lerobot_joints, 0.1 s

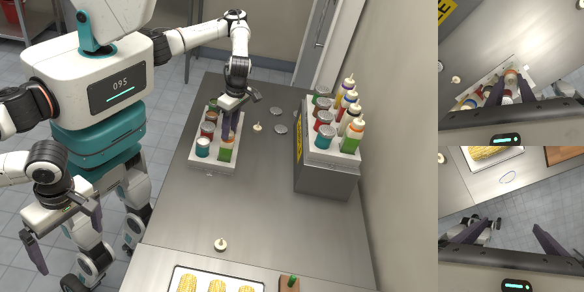R joints 108 76 -89 119 -77 104 -135, 360 -345 1057, 0 0 -100, 0 -100 0, 128. L joints 115 70 -109 128 -81 89 -124, 347 288 995, 0 0 -100, 0 -100 0, 36. Torso joints 387. Base. Camera 828 -559 1780, -39 64 -66, 80 59 11
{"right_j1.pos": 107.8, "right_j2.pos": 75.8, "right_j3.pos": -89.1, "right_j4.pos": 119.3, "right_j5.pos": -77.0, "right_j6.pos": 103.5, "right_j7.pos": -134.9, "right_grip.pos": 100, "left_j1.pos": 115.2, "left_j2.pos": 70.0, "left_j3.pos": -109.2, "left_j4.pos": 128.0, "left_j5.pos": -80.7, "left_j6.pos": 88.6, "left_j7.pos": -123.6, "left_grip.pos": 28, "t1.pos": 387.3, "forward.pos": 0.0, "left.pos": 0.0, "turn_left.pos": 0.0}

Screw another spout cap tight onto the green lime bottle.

{"right_j1.pos": 107.8, "right_j2.pos": 75.7, "right_j3.pos": -89.1, "right_j4.pos": 119.2, "right_j5.pos": -77.0, "right_j6.pos": 103.6, "right_j7.pos": -134.9, "right_grip.pos": 100, "left_j1.pos": 113.3, "left_j2.pos": 70.0, "left_j3.pos": -107.3, "left_j4.pos": 128.0, "left_j5.pos": -81.2, "left_j6.pos": 89.0, "left_j7.pos": -146.3, "left_grip.pos": 1, "t1.pos": 387.3, "forward.pos": 0.0, "left.pos": 0.0, "turn_left.pos": 0.0}
